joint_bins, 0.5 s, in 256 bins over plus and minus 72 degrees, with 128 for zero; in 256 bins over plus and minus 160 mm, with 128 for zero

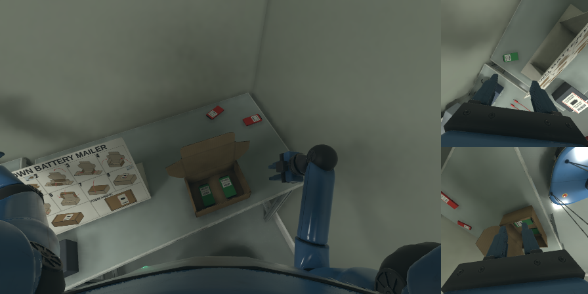R joints 10 -4 122 24 -105 -94, 439 -192 198, 24 36 -90, -97 0 -26, 31. L joints 56 47 74 8 -110 84, 456 711 344, 21 8 -97, -67 -71 -20, 68. Torso joints 826. Base. Head 0 57. Camera 100 0 898, 54 0 -84, 0 -100 0

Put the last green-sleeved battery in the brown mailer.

128 128 128 128 128 128 85 128 128 128 128 128 128 185 128 76 176 118 128 128
